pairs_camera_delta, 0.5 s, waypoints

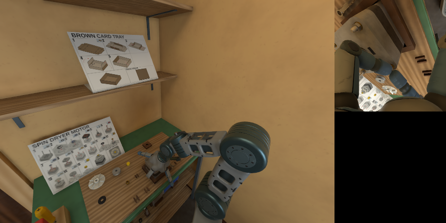R -75 330 682, -34 68 65, -55 42 -72, 2, tips 0 -10 128, 124 0 138, 0 11 128, -124 0 139. Base. Camera 728, 0 -87 -50

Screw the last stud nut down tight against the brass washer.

position x=+4 y=-2 z=+3 rotation rx=+0.0 ry=+50.4 rz=+29.3 grip=-2 thumb thumb_x=+0 thumb_y=+4 thumb_z=-5 index index_x=-8 index_y=+0 index_z=+7 middle middle_x=+0 middle_y=-9 middle_z=-9 ring ring_x=+8 ring_y=+0 ring_z=+6 | base forward=+1 left=+0 turn_left=+0.0
